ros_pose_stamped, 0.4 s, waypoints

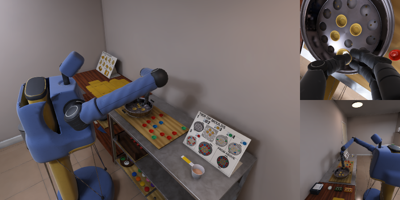R 657 109 140, -16 18 -97, 61 -75 -24, 0, tips 0 -9 176, 15 9 177, -15 9 177. Base. Camera 60 -1252 1093, 39 76 -52, 90 -44 2
pose: {position: {x: 0.6570, y: 0.1085, z: 0.1402}, orientation: {x: -0.935, y: -0.333, z: 0.046, w: 0.112}}
gripper: {position: 0.0000}
thumb: {thumb_x: 0.0000, thumb_y: -0.0092, thumb_z: 0.1759}
index: {index_x: 0.0152, index_y: 0.0088, index_z: 0.1774}
middle: {middle_x: -0.0152, middle_y: 0.0088, middle_z: 0.1774}
base: {forward: 0.0000, left: 0.0000, turn_left: 0.000}

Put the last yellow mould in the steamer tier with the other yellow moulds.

pose: {position: {x: 0.6514, y: 0.1300, z: 0.0860}, orientation: {x: -0.930, y: -0.345, z: 0.045, w: 0.115}}
gripper: {position: 0.0005}
thumb: {thumb_x: 0.0000, thumb_y: -0.0063, thumb_z: 0.1741}
index: {index_x: 0.0152, index_y: 0.0063, index_z: 0.1763}
middle: {middle_x: -0.0152, middle_y: 0.0063, middle_z: 0.1763}
